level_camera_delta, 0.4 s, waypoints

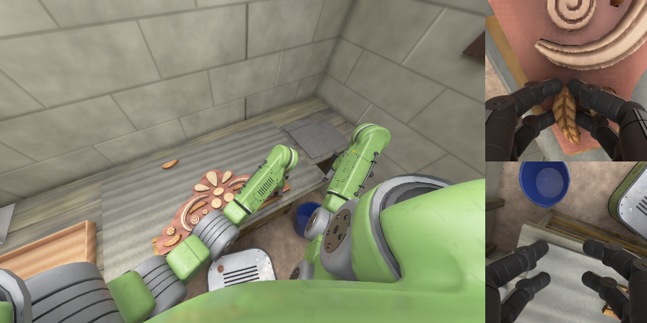R 384 619 335, 0 100 0, -65 0 -76, 33, tips 19 -24 147, 18 24 146, -18 24 146, -18 -25 147. L 133 690 310, 0 100 0, -11 0 99, 3, tips 19 8 146, 18 -11 146, -18 -17 146, -18 16 146. Base. Camera 738, 0 83 56, 100 0 0

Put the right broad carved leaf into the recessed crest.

R500500500500500500501t500501500i500500500m500500500r500499500 L500503500500500500505t500502500i500498500m500497500r500502500 B500500500
